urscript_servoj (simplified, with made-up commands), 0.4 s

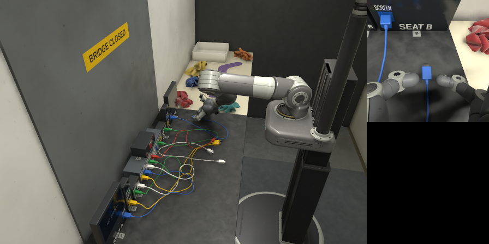R joints -19 78 -53 125 131 80 -61, 581 -262 34, 71 -17 -68, -14 -99 10, 30, tips 0 -28 158, 30 125 157, 0 26 160, -30 125 157. Torso joints 870. Camera 225 1206 1047, 24 -78 -58, -96 -27 -3
servoj([-0.3248, 1.3548, -0.9291, 2.1816, 2.2886, 1.3938, -1.0585])
rq_move(205)
set_thumb([0.000, -0.028, 0.158])
set_index([0.030, 0.125, 0.157])
set_middle([0.000, 0.026, 0.160])
set_ring([-0.030, 0.125, 0.157])
set_torso([0.870])

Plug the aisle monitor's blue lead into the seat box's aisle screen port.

servoj([-0.2807, 1.4214, -0.9195, 2.1275, 2.2513, 1.4800, -1.1216])
rq_move(204)
set_thumb([0.000, -0.027, 0.158])
set_ring([-0.030, 0.126, 0.156])
